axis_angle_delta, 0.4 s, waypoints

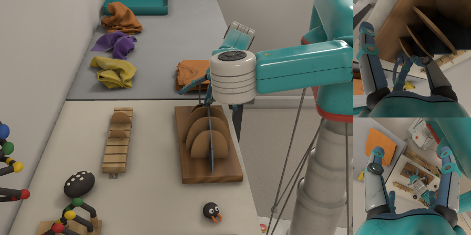R 247 -80 440, 0 0 -100, 0 100 0, 126, tips 0 -73 123, 72 0 123, 0 72 123, -72 0 123. L 416 98 96, 34 8 -94, -24 97 0, 0, tips 0 4 122, 87 0 116, 0 -5 123, -87 0 116. Camera 333 1101 682, 15 -83 -54, -98 -18 1

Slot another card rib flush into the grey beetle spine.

right position: 0.1 0.0 0.0
left position: 1.2 0.3 2.2; rotation: 0.19 0.98 0.11 0.4; gripper: 1.1; thumb: 0.0 1.0 0.1; index: 0.9 0.0 -0.7; middle: 0.0 -0.9 0.0; ring: -0.8 0.0 -0.6
